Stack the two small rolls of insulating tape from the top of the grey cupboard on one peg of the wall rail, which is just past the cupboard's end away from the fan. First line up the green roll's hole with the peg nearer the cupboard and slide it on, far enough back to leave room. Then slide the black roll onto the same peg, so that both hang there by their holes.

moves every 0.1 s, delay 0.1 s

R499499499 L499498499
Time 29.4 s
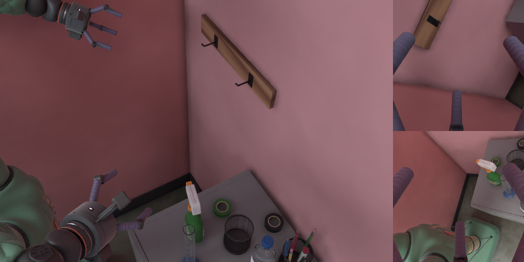C551 R464682353536550579591501458102e358644327 L438699506593537490480526406102e319647460

L501503498
L504509496
L508521492499500501500
L514531489497499502500
L519543485493497504500
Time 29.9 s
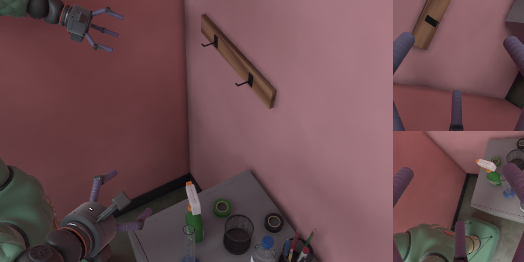C551 R464682353536550579591501458102e358644327 L440703505592537490480525405102e321648462

L523552481490496506495
L526557478486494509500
L526558476483493511493
L527556476481492512500
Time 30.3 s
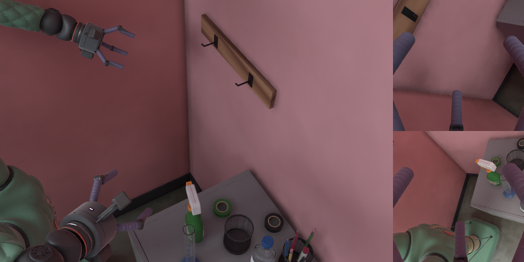C551 R464682353536550579591501458102e358644327 L448719500590542490483513402102e329651467

L527555475480492513500
L528554473480492513496
L529555471480492513496
L531555469480492513500
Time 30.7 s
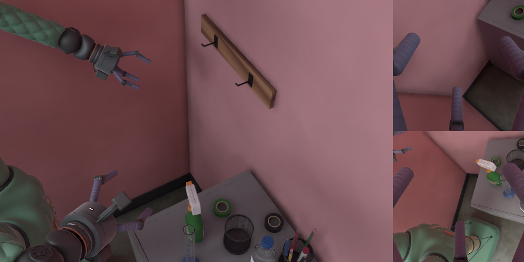C551 R464682353536550579591501458102e358644327 L457737492584552487491489401091e342655474

L532555467480492513500
L533554466480492513500
L534553464480492512500
L535552463481492512500
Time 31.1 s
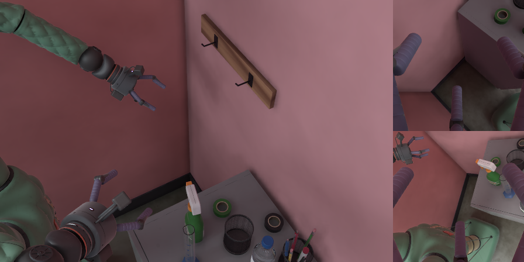C551 R464682353536550579591501458102e358644327 L469758480577561480504464407091e359662478

L535551462481492512500
L536549462481492512500
R498498500 L536548461481492512500
L537548460481492512500
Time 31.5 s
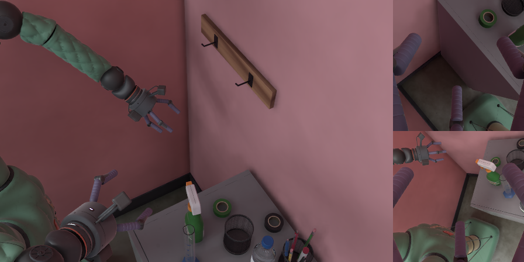C551 R464682353536550579591501458102e358644327 L481774468570566473518447417091e377671479

L537547459481492511500
L538546459481492511500
L538545458480492512500
L539544458480492512500
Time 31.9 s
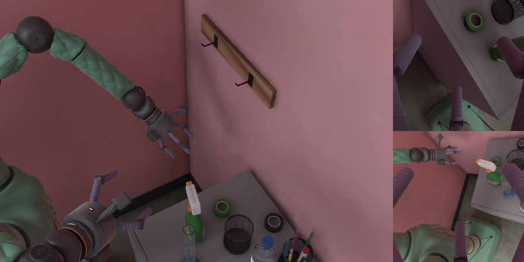C551 R464682353536550579591501458102e358644327 L494790455564568464533434432091e395684477

L539544458480492512500
L539543458482493511500
L539542457484494509500
L536539460488495507500
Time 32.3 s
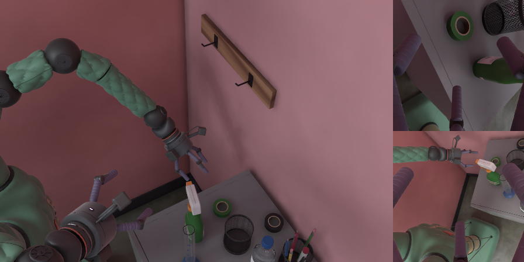C551 R464682353536550579591501458102e358644327 L505802444558568456545428448091e409700471

L533535464492497504500
L527528472495498502500
L521520480
L514512488
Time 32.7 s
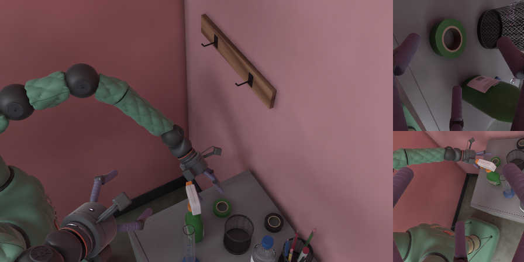C551 R464682353536550579591501458102e358644327 L515814432556567452551426456091e417714464

hold
hold
hold
hold
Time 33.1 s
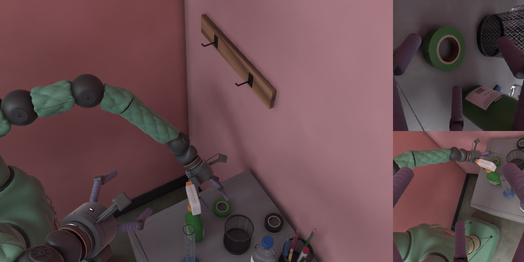C551 R464682353536550579591501458102e358644327 L518817430556567452551426457091e419717462

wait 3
L497497501
L497496501
hold
hold
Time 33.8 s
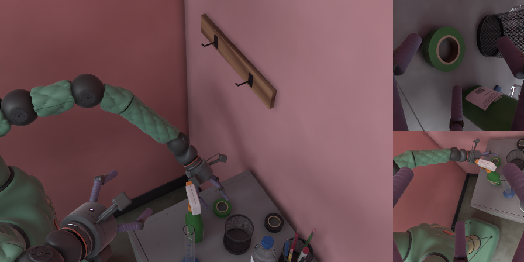C551 R464682353536550579591501458102e358644327 L518816430557567452551426457091e418716462

hold
L502502497
L506507494
L510512489
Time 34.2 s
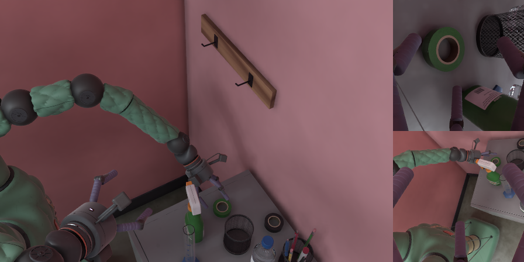C551 R464682353536550579591501458102e358644327 L519817429557567452551426457091e419718462

L513514488
L512513488
L510511491
L506507494
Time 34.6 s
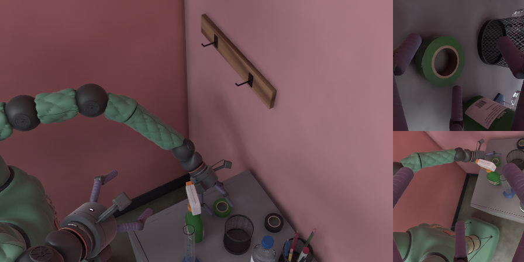C551 R464682353536550579591501458102e358644327 L523822426556567452551426457091e421725458

L503504496
hold
L500499499
hold
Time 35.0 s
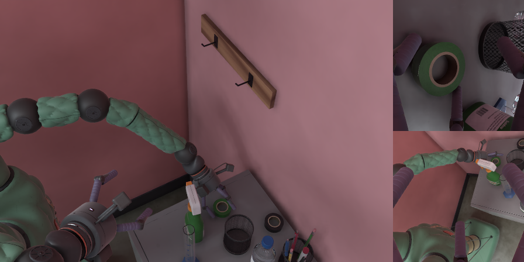C551 R464682353536550579591501458102e357644327 L524823425557567452551426457091e422727457

L499498500500500500460
L499498500500500500460
L498498501500500500460
hold
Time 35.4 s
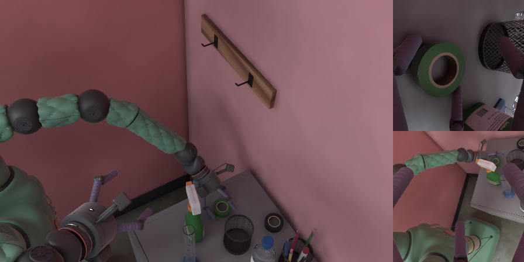C551 R464682353536550579591501458102e358644327 L524823425556567452551426457080e422727457

L498498501500500500460
L499498500500500500460
L499498500500500500460
L499498500500500500460
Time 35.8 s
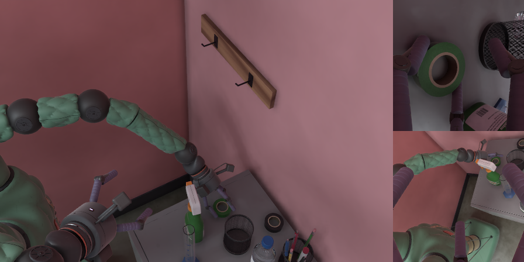C551 R464682353536550579591501458102e358644327 L524823425556567452551426457074e422727457

hold
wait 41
L497497501
L493493504
L489488507
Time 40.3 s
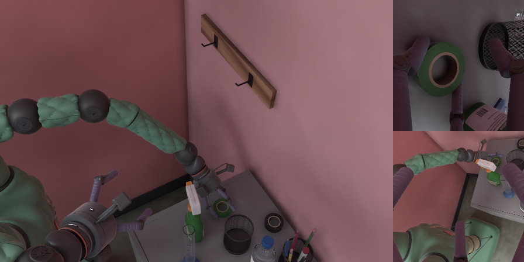C551 R464682353536550579591501458102e358644327 L524823425556567452551426457074e422726457

L483481512
L479475516501500499500
L475465522503502499500
L473456526507505497500
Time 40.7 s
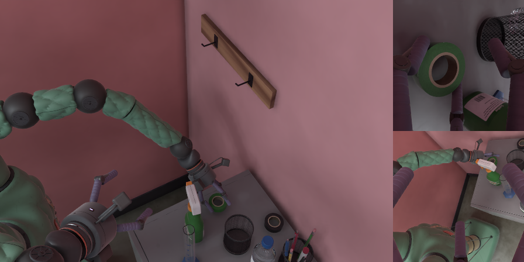C551 R464682353536550579591501458102e358644327 L519816429557567453550426456074e419717462

L473449528511508496500
L475445528515511495500
L479446526518513494500
L484449524520514494500
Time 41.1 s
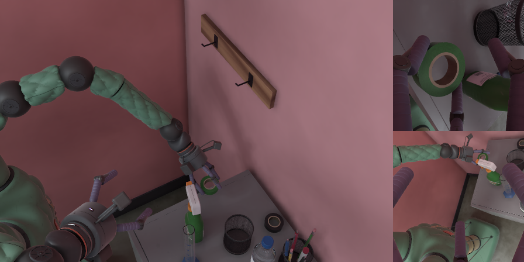C551 R464682353536550579591501458102e358644327 L511800438556570457542431441074e411699467

L487451522520515493500
L490451521520515493500
L491451521520515493500
L492451521520514493500
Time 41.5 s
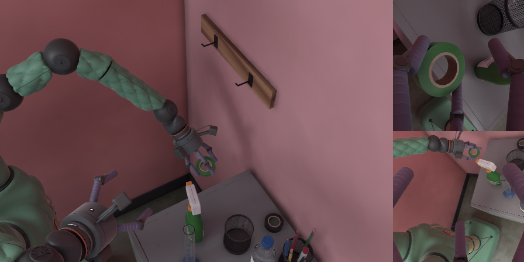C551 R464682353536550579591501458102e358644327 L508786445555575464526443422074e404686468

L494452520520514493500
L495452520520514493500
L496453518521514493500
L497453518521514493500
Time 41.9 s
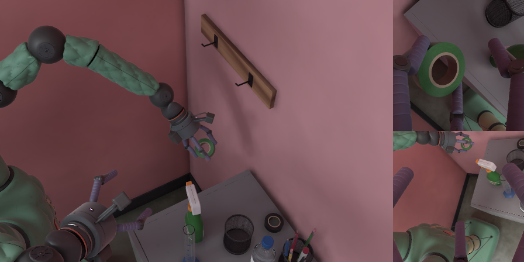C551 R464682353536550579591501458102e358644327 L506771451556578472509461408074e398676467

L499454517520514493500
L500456516520514493500
L501459515520514493500
L502459514520514492500
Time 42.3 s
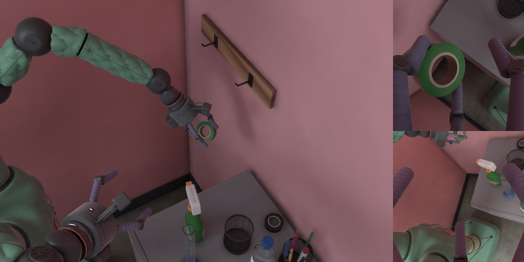C551 R464682353536550579591501458102e358644327 L507757456559579481492482402074e392670466

L503462513520514493500
L503463512520514493500
L504466511520514493500
L505467511520514492500
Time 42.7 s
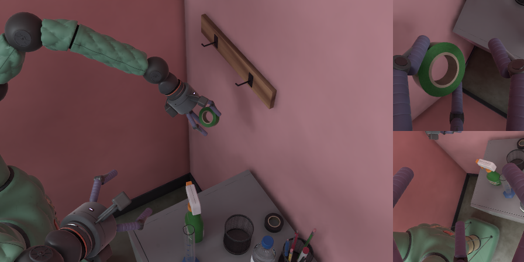C551 R464682353536550579591501458102e358644327 L508746460562577489476505403074e389665465

L506470510520514492500
L507471509520514492500
L508473508520514493500
L509475506520514493500
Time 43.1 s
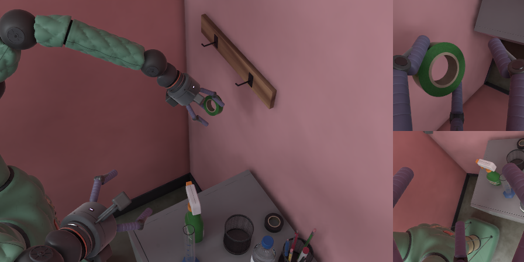C551 R464682353536550579591501458102e358644327 L511736463568573496461531413074e387663463

L509477505520514493500
L510478505519513493500
L511479505518512493500
L512480505515511494500
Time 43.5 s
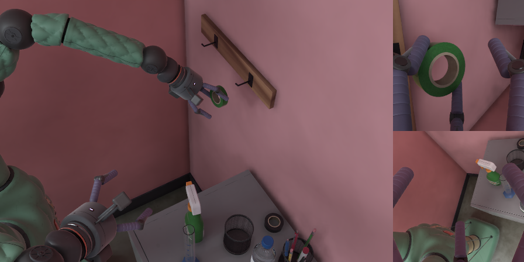C551 R464682353536550579591501458102e358644327 L514731464572569500453549426074e386662462

L512482504512508495500
L511485503508506497500
L508490502
L504493501
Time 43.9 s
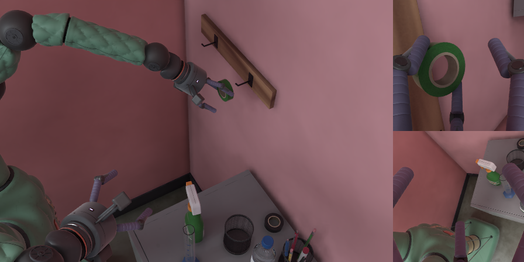C551 R464682353536550579591501458102e358644327 L518726465575566502450558436074e388663462

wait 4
L498498501
hold
hold
hold
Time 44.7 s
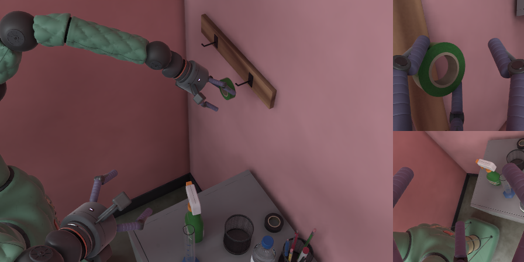C551 R464682353536550579591501458102e358644327 L519726466575566502450559436074e388663462

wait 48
L503498503
L508498506500500499500
L515499510
L520500513
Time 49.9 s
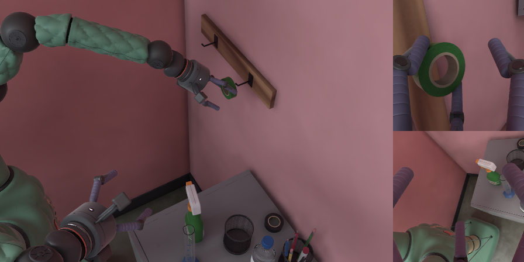C551 R464682353536550579591501458102e358644327 L521726467575566502450559436074e390665462

L523499515
L525500515
L524501515
L523503514
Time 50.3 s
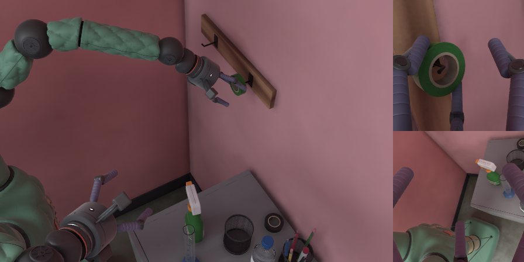C551 R464682353536550579591501458102e358644327 L530726472575566502450559436074e397672462

L518506511
L511510508
L505511505
L501510503
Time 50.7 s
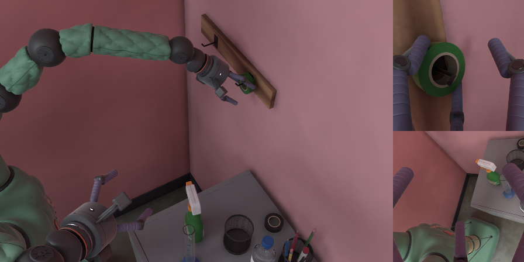C551 R464682353536550579591501458102e358644327 L534729474575566502450559436074e402677462

L500506501
hold
hold
hold
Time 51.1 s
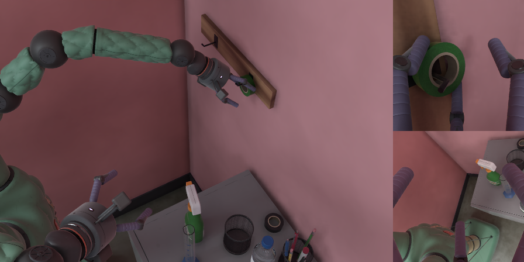C551 R464682353536550579591501458102e358644327 L535731475576565502450559436074e402678463

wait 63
R502504503 L498499501500500500521
R507510507 L497498500
R515519514 L492496499
R523526519500500500496 L485493496
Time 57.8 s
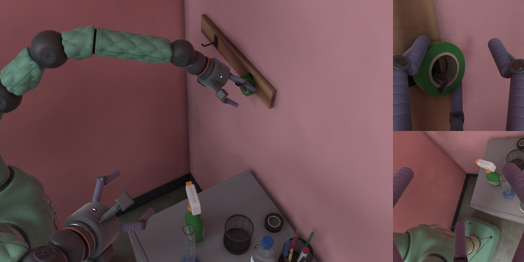C551 R467686355536550579591501458102e360644326 L534731474575566502450559436082e402678463

R532532525 L474488493
R539535530499501499481 L464485492
R545536533496502497500 L452482494
R548536535492504494478 L444482500
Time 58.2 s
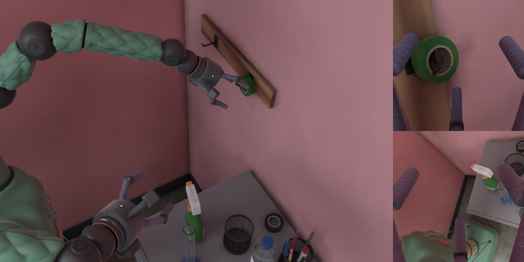C551 R478696363536551578591501458083e371645322 L525728472576565502451559436095e393669463

R549534535487506492500 L439484511
R550533535483507490484 L438488521
R551533534480507490500 L440492530
R552533534478506491486 L442495535
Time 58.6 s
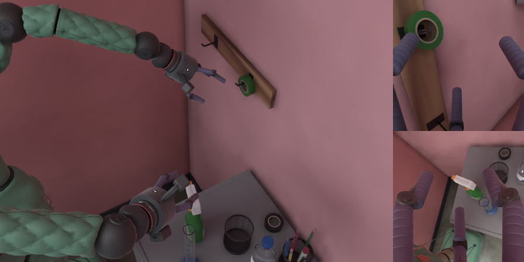C551 R494708374545559567588486454060e383647321 L506723477576565502451560437095e376658467

R552534534478505493500 L444497538
R552533534478505494488 L445497539
R552534534479504495500 L450496536
R551535534480503495493 L456496531
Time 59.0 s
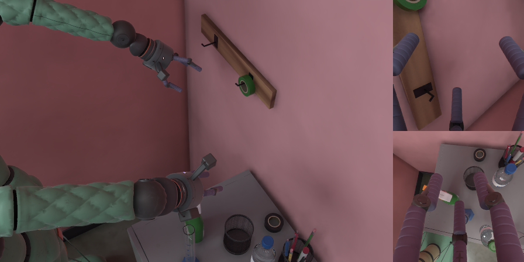C551 R513721386551572547584468456039e401650326 L488723490576565502451559436095e362653471

R550537533480502497500 L465496524
R549539532480501499500 L475497517
R548542530481501500500 L484498511
R547545528481500501500
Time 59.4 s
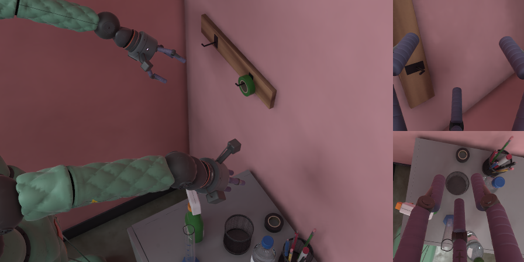C551 R526732395552579533584460463036e420657338 L480722495576565502451559436095e355651473

R545547527482500502500
R543549525482499503500 L498498500
R540552524482499504500
R537555522483499505500
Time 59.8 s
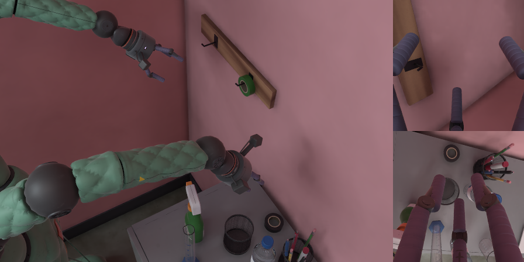C551 R542750405548586515586457473036e437670352 L479722495575566502450559436095e354651473

R534558520484499506500
R531561518485498506500
R527563516487498506500
R523565513488498506500
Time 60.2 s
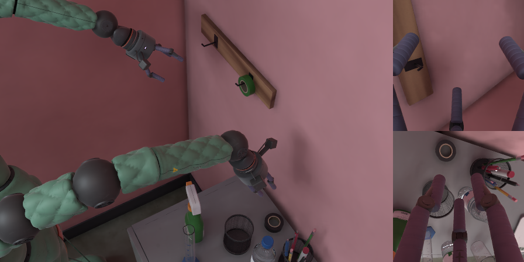C551 R551767410542591504589459481036e450690367 L480722495575566502450559436095e354651473

R518566510491499505500
R514567508493499504500
R509562505
R505555503497499501500
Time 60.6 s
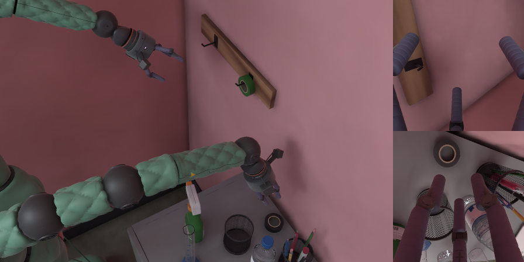C551 R557788414537593496592463486036e457713377 L480722496575566502450559436095e354651472

R502542500
R500530499
R499517499
hold
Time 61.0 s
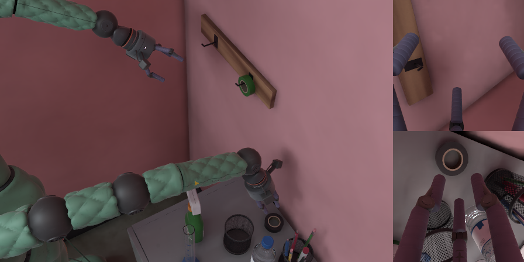C551 R557800414536593495592463487036e458723380 L479722495575566502450559436095e354651472

hold
R498499499
hold
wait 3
R496497498 L499499499
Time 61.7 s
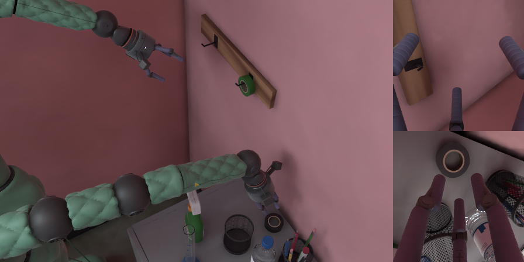C551 R558801414537593495592463487036e458724380 L480722495575566502450559436095e354651472

L499499498
R496496498
hold
hold
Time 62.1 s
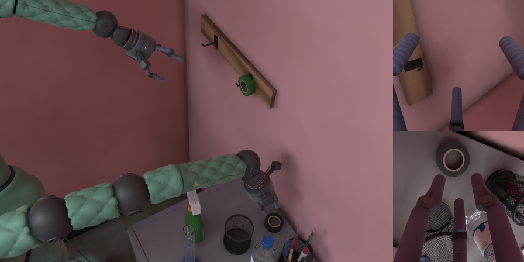C551 R557801414537593495592463487036e458722379 L480722495575566502450559436095e354651472

hold
hold
R498501499 L499500500
R498507499e501514502 L499507499e504509502
R498516499e501523502 L499516499e504518502
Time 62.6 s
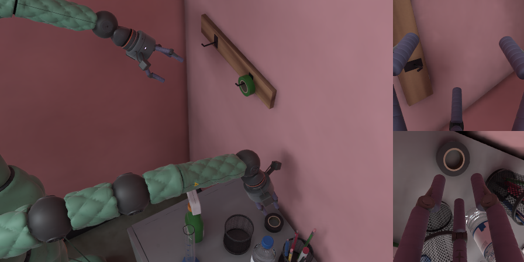C551 R557801414537593495592463487036e458723379 L480723495576565502450559436095e354651473

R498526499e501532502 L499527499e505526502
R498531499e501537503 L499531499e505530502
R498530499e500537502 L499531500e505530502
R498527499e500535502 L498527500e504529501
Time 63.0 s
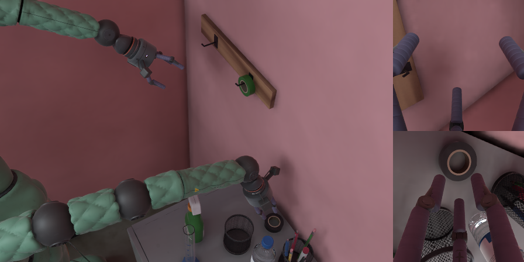C551 R557811414537593495592463487036e458732379 L480732495575566502450559436095e355659473

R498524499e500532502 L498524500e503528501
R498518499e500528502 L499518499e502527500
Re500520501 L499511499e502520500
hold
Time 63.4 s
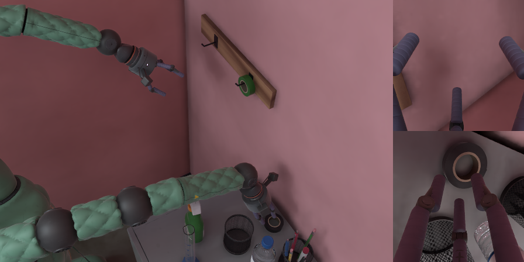C551 R557818414537593495592463487036e458739379 L480740495575566502450559436095e354667473

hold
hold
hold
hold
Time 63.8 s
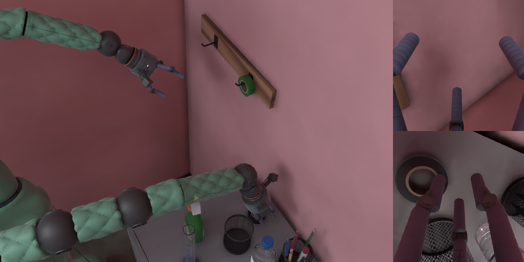C551 R557818414537593495592463487036e458739379 L480740495575566502450559436095e354668473

hold
hold
R496495504500499500500
R494492509500497500500
R492489513500493500500
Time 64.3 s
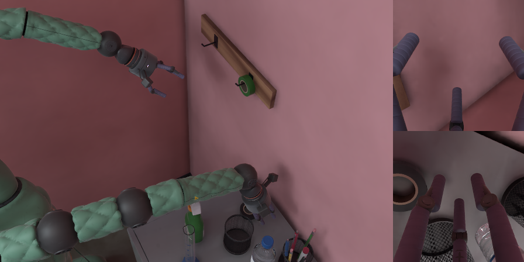C551 R557817415537593495592463487036e458739379 L480740495575566502450559436095e354668473

R492489514500488499500
R492491514500482499500
R492493514501479499500
R492494514501476499500
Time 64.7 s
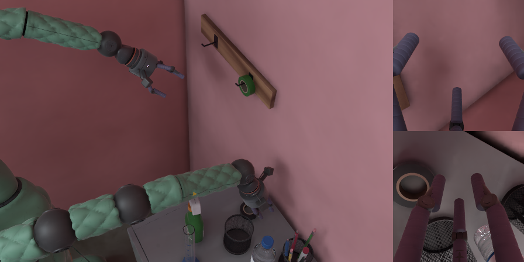C551 R555815419538593500593462500036e457734379 L480740495575566502450559436095e354668473

R491494513501476499513
R491496512501475499500
R491496512500475499527
R491498511500475499500
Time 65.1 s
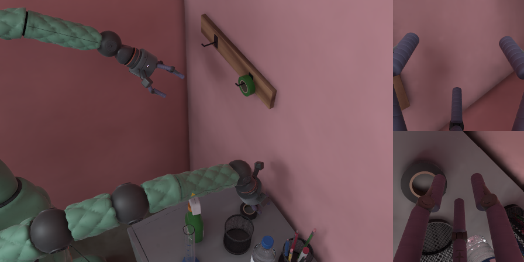C551 R552814424537592511589461524036e456729376 L480740495575566502450559436095e354668473

R491498511501475498536
R491500510501476499500
R491501509501476499515
R491502507501476499500
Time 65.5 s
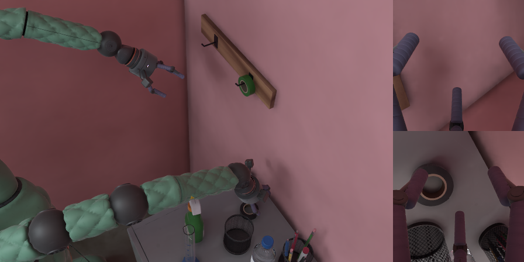C551 R550814428534592521579460547077e457728374 L480740495575566502450559436095e354668473

R492503506501476499509
R492505505500477499500
R492506504500480499500
R493508502500485499500
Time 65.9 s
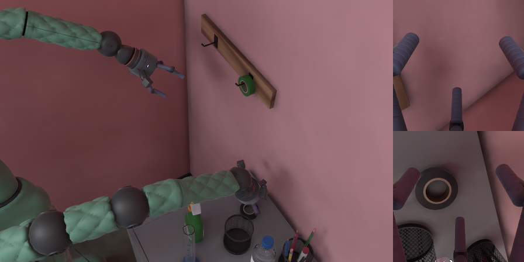C551 R548815430528591529564459565091e458729373 L480740495575566502450559436095e354668473

R494509500501491499500
R495507499
R497504499500498500500
R498500499500499500500
